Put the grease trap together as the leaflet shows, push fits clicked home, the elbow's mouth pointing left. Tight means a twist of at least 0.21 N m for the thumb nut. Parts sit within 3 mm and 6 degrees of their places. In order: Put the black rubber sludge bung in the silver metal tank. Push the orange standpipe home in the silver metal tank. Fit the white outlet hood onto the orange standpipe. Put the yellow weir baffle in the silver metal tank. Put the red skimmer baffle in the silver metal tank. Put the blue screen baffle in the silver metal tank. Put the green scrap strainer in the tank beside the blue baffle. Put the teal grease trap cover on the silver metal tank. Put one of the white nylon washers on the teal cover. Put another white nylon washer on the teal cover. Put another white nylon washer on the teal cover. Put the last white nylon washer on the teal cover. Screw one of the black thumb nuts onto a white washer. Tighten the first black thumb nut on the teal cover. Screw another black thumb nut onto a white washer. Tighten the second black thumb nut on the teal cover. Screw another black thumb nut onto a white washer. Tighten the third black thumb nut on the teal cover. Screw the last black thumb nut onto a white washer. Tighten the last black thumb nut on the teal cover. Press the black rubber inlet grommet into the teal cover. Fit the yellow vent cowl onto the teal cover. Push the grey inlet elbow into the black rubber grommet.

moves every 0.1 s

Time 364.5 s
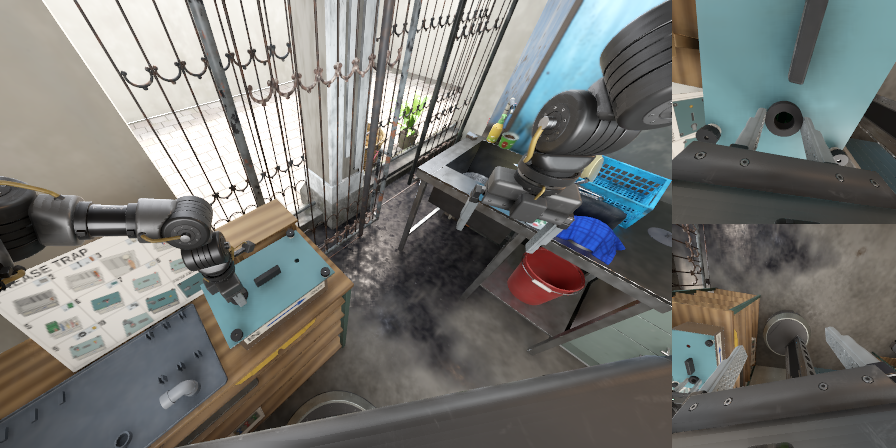C548 R574588320500600500589500455110e630506295 L431656321500600500564500423049e381558302

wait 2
L500501500
L500503500
L500505500
L500505500
L500505500
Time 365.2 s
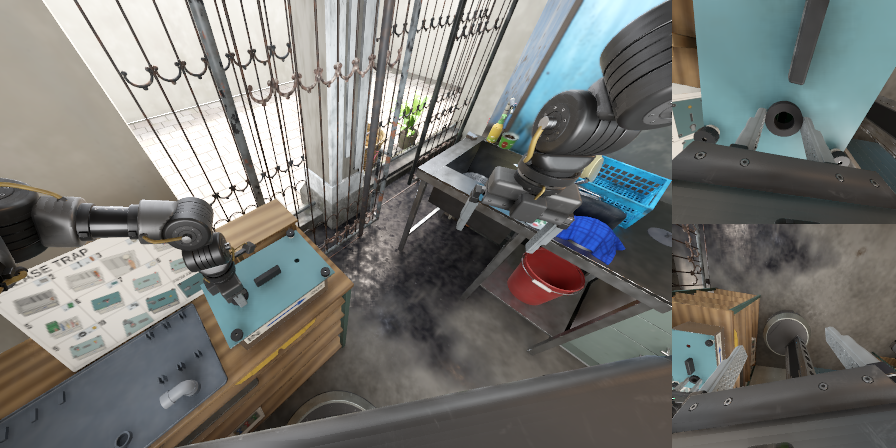C548 R574588320500600500589500455110e629506295 L431657321500600500564500423049e381559302

L500508500
L500510500
L500512500
hold
L500509499
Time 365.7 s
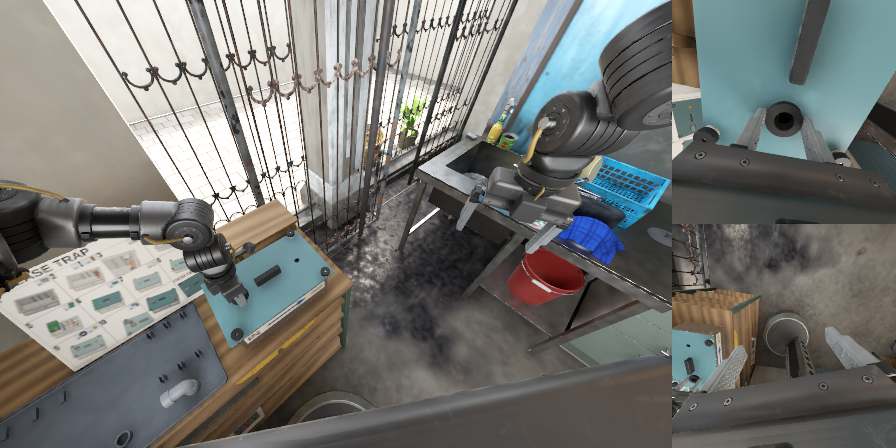C548 R574588320500600500589500455110e629506296 L430658321500600501564501423049e381560303

L500506499
L500504499
L500502499
L500500499
L500499499
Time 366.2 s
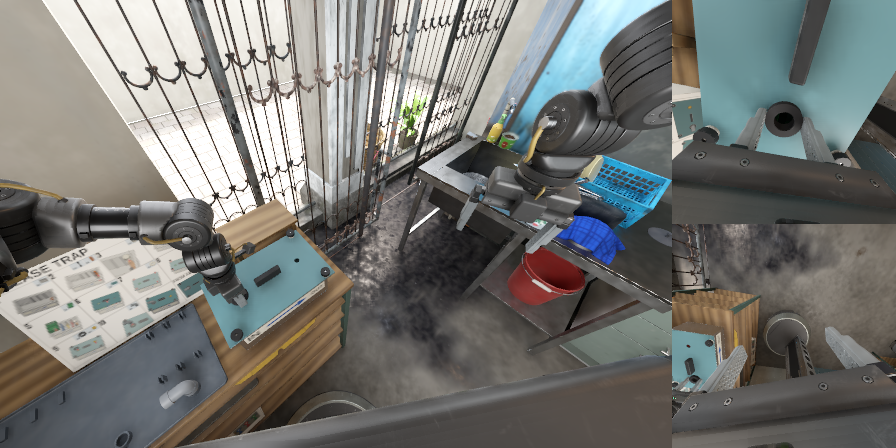C548 R574588320500600500589500455110e630506295 L431658321500600501564501424049e381559302

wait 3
L500498499
hold
hold
L500499499499500500510
L500500499499500500509
hold
